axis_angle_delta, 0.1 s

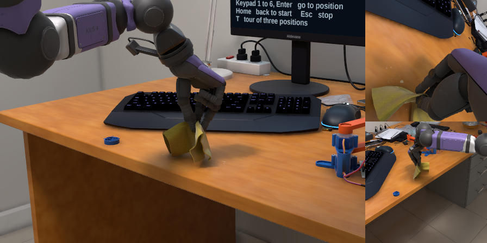R 481 98 67, -14 -14 -98, 99 -8 -13, 0, tips 14 38 122, 24 48 119, 5 49 122, -8 28 64, -17 31 56. Camera -297 -702 368, 65 71 -26, 73 -68 -3

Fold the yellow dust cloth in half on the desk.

thumb: 0.2 1.6 -0.6; index: -0.2 -0.5 -0.2; middle: 0.0 -0.7 -0.4; ring: 0.0 0.0 -0.1; little: 0.0 0.0 0.0
